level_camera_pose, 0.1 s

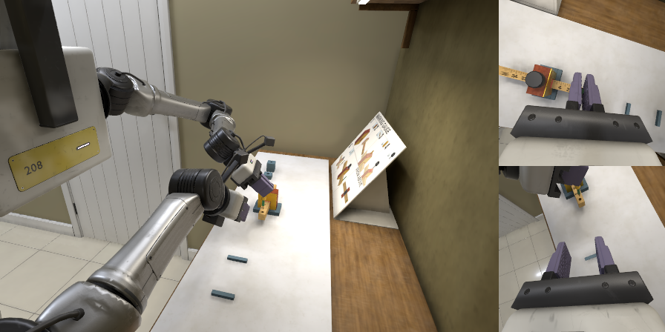R -25 363 549, 35 67 66, 89 0 -46, 42. L 57 389 692, 71 70 -10, -14 0 -99, 6. Base. Camera 526, 1 42 91, 100 -3 0
R494591387535567566589500454042 L514597423571570490486500401006 B500500500

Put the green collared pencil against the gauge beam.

L514598423571570490486500401001
